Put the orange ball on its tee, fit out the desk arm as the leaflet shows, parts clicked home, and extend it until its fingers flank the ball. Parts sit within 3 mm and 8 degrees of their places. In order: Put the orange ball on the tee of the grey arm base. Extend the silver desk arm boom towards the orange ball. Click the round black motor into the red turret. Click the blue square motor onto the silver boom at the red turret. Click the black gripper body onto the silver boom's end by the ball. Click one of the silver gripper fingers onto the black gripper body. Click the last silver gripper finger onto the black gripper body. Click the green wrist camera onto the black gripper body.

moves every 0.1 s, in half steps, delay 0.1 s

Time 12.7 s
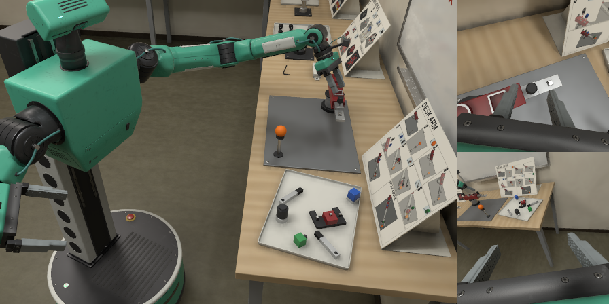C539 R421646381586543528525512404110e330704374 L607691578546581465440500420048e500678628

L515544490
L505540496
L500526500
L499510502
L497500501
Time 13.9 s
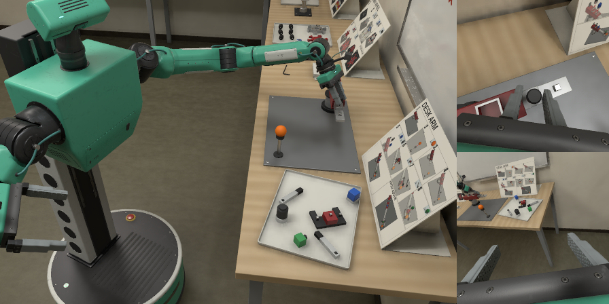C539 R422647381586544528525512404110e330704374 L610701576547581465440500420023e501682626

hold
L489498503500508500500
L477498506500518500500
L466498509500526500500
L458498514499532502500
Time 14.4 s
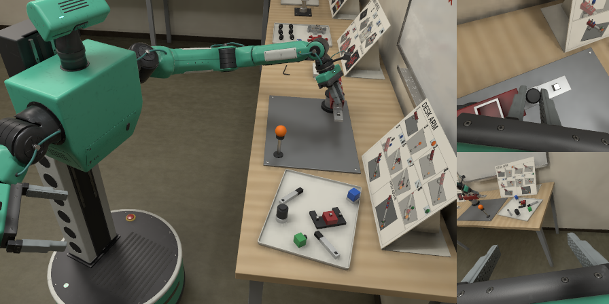C539 R422647380586544528525512404110e330704374 L608701576544581462434501424021e500682627

L452498517499534502500
L453498520499534502500
L454498523500532500500
L455498524500532500500
L453498511501528503500
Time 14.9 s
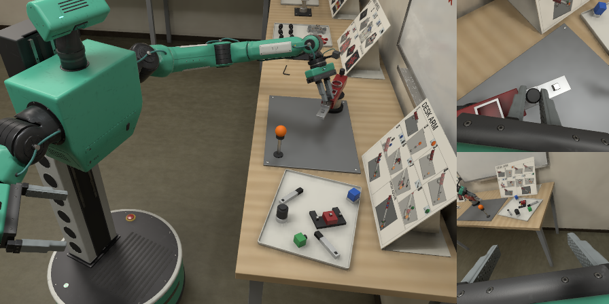C539 R422647380586544528525512404110e330704374 L596701580529581449413501452021e493679635

L449498493501522503500
L444498465501512503500e483500516
L441498445
L441498436499502502500
L442498435
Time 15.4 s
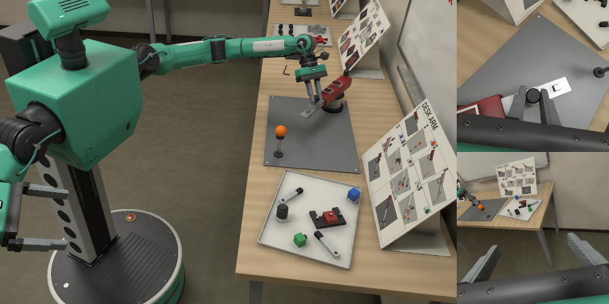C539 R422646381586544528525512404110e330704375 L585701575522581446407501463022e489678639

L442498435
L444498436
L450498441
L457498449499502502500
L471498469
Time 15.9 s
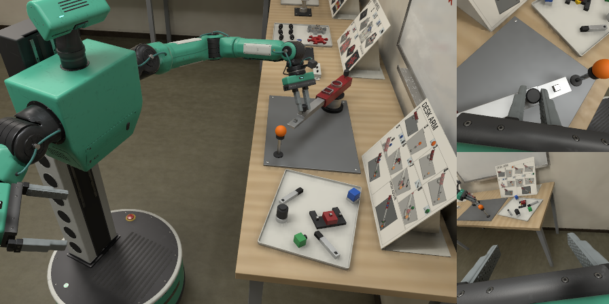C539 R422646381586544528525512404110e330704375 L570701558522582446407501463021e486676642

hold
hold
hold
L488498484
L483498477499500502500
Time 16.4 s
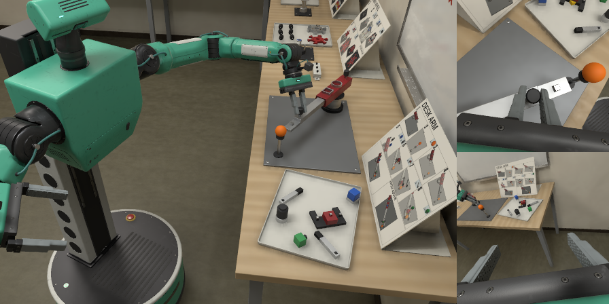C539 R422646381586544528525512404110e330704375 L568701556522582446407501464021e486676642

L485498481
hold
hold
L496498495
L496498495499500502519
hold
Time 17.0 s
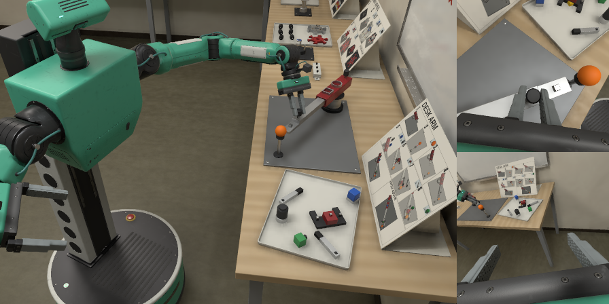C539 R422646381586544528525512404110e330704375 L567701553522582447407501463021e486676642

hold
hold
hold
hold
L497468501498500499515
L497442494
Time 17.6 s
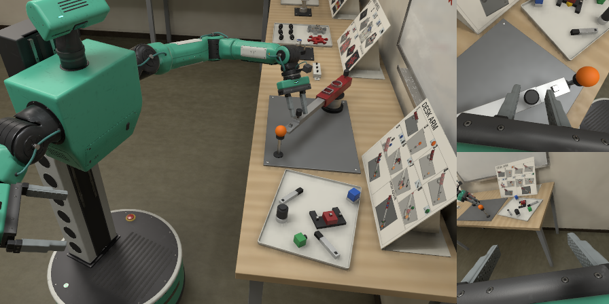C539 R422647381586544528525512404110e330704375 L566699553521581446407500463048e487676642

L489448462
L478472427502500501500
L472494408502498501500
L471508402500496500500
L471516402500496500500
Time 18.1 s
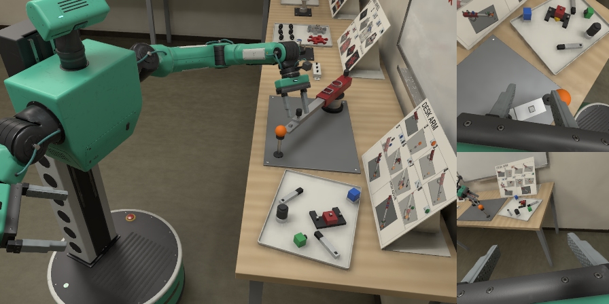C539 R422647380586544528525512404110e330704375 L561693534522582447408500461055e496683630

L471520402500496500500
L470524404
L470524404501498498500
L470524404
L471524402500498500500
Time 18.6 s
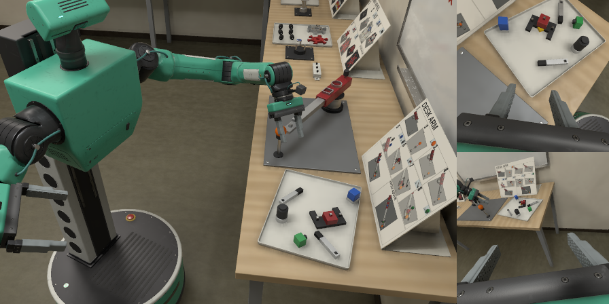C539 R421647380586544528525512404110e330704375 L554699510524582448409500459055e504691616

L470524404500496500500
L471524407
L472524405500498500500
L472522405500496500500
L472524405
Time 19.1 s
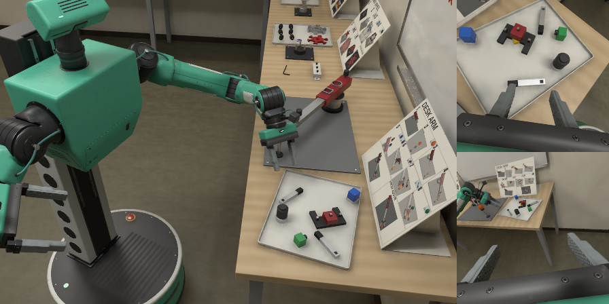C539 R421647380586544528525512404110e330704375 L547706483525582449410500456055e511699594

L471522410
L476518426498498499500
L482514445
L490506472500498500500
L496500491
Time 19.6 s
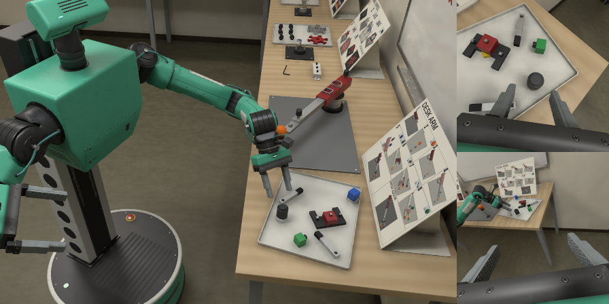C539 R421647380586543528525512404110e330704375 L540712462526582449411500454055e513704574

L499498502
hold
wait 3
L500498504
hold
hold
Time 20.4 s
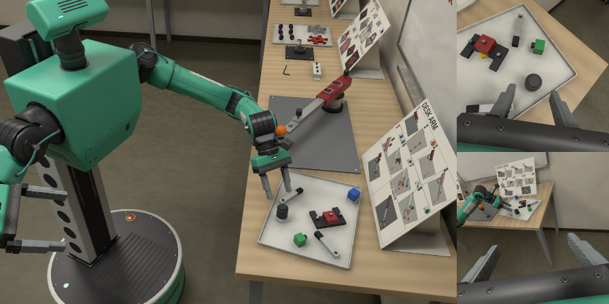C539 R421647380586543528525512404110e330704375 L540712462526582449411500454055e513704573

hold
L505516487
L512534473
L514544469
L512546474
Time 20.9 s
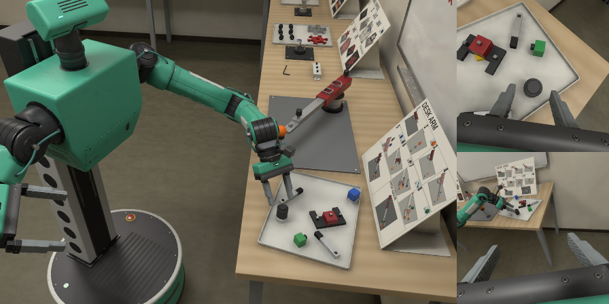C539 R421647380586543528525512404110e330704375 L542717458526582449411500454055e512705570

L506544485
L502538496
L499520502
hold
hold
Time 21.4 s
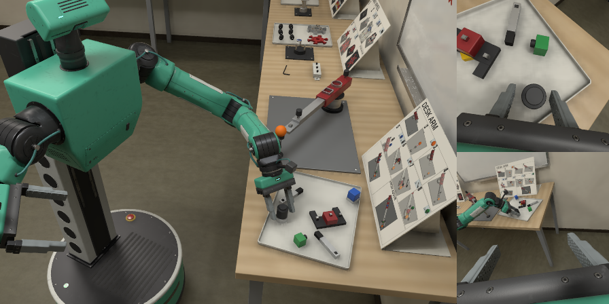C539 R421647380586543528525512404110e330704375 L544727455526582449411500454055e510709568

L501500503500500500460
L501500503500500500460
L498498504498500499460
L498498504498500499467
L499498502500500500500
hold
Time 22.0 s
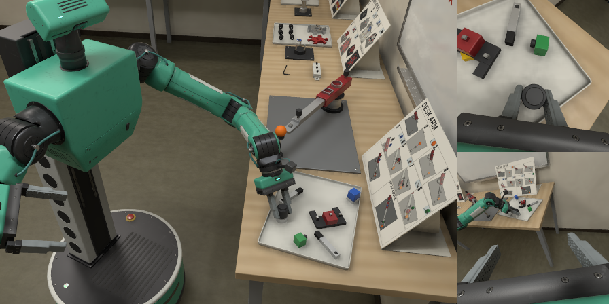C539 R421647380586543528525512404110e330704375 L544727455526582449411500454033e510709569

hold
L502468508
L507440520500498500500
L521436550500494500500e511480526
L533450582500492500500
